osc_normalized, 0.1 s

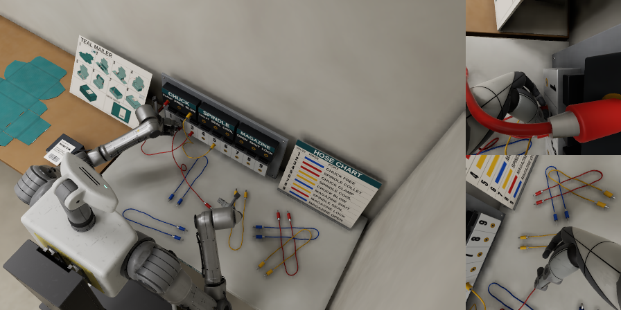R 514 -220 130, 48 69 -55, 18 -68 -71, 11, tips 16 31 122, 18 70 123, 7 47 80, -11 43 71. L 756 175 74, 63 -67 -40, 6 -47 88, 2, tips 17 -37 122, 19 -62 123, 7 -49 67, -11 -47 60. Base. Camera -204 -547 1715, 49 23 -84, 52 -85 8

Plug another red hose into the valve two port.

[0.000, 0.000, 0.000, 0.000, 0.000, 0.000, 0.79, 0.000, 0.000, 0.000, 0.000, 0.000, 0.000, 0.000, 0.000, 0.000, 0.000, 0.000, 0.000, -0.003, 0.001, 0.001, 0.000, 0.000, 0.000, 0.85, -0.003, 0.019, 0.000, -0.003, -0.022, -0.001, 0.000, 0.003, 0.010, 0.000, -0.001, 0.007, 0.000, 0.000, 0.000]
